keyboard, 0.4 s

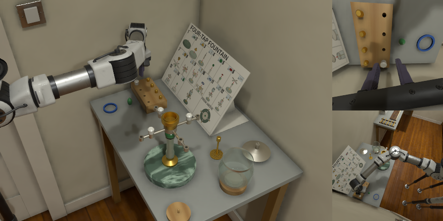R -129 944 1255, -7 99 7, -76 -1 -65, 36. Base. Camera 1063, 0 67 74, 100 0 0

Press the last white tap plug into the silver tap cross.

> a8 f22 w30 e1
